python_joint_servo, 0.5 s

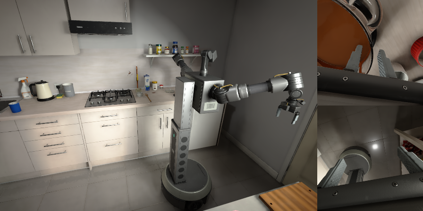R joints 120 40 -126 88 -75 23 134, 564 -386 1078, 0 0 -100, 0 -100 0, 110. L joints 14 119 -60 96 -44 24 40, 200 738 1002, 0 0 -100, 73 68 0, 34. Torso joints 777. Base. Camera -628 -1138 1618, 23 89 -40, 97 -25 1
right.servo_j([2.092, 0.693, -2.198, 1.530, -1.312, 0.405, 2.336])
right.gripper.move(0.110)
left.servo_j([0.253, 2.079, -1.048, 1.683, -0.773, 0.410, 0.696])
left.gripper.move(0.034)
torso.move(0.777)
base.move(0.000, 0.000, 0.000)

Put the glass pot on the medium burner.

left.servo_j([0.252, 2.077, -1.048, 1.681, -0.772, 0.409, 0.695])
left.gripper.move(0.000)
